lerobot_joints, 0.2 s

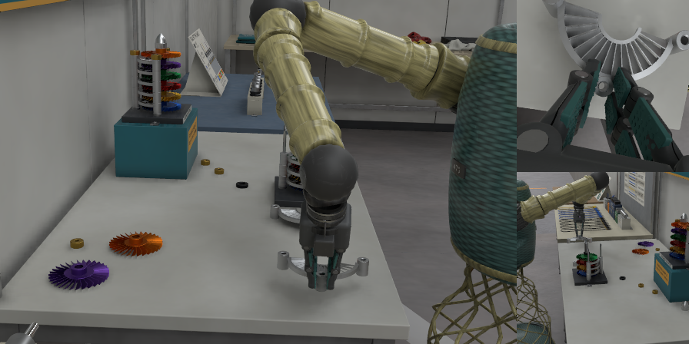R joints 111 -4 68 101 -64 -87 19, 519 192 72, -10 -40 -91, -97 24 0, 18. Torso joints 565. Base. Camera 779 1205 579, -13 -94 -30, -99 13 3
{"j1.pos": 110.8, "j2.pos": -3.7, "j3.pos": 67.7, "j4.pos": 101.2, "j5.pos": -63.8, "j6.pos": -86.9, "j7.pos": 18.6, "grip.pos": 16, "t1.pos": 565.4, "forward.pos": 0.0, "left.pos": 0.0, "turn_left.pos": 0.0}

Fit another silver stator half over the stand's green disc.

{"j1.pos": 112.4, "j2.pos": -2.1, "j3.pos": 68.7, "j4.pos": 102.3, "j5.pos": -62.4, "j6.pos": -88.2, "j7.pos": 19.5, "grip.pos": 0, "t1.pos": 565.3, "forward.pos": 0.1, "left.pos": 0.0, "turn_left.pos": 0.0}
